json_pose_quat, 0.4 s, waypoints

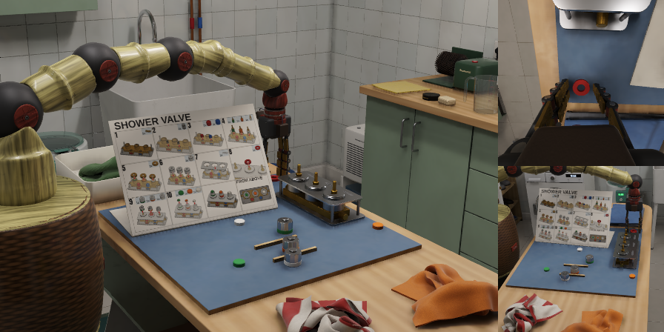R 823 300 35, 0 0 -100, -98 -18 0, 53. Base. Camera -146 -1507 755, 42 85 -32, 90 -44 1
{"arm": {"position": [0.823, 0.300, 0.035], "rotation": [0.001, -0.769, 0.639, -0.001], "gripper": 0.053}, "base": [0.000, 0.000, 0.000]}

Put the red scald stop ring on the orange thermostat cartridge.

{"arm": {"position": [0.823, 0.300, 0.034], "rotation": [0.002, -0.769, 0.639, -0.002], "gripper": 0.026}, "base": [0.001, 0.000, 0.000]}
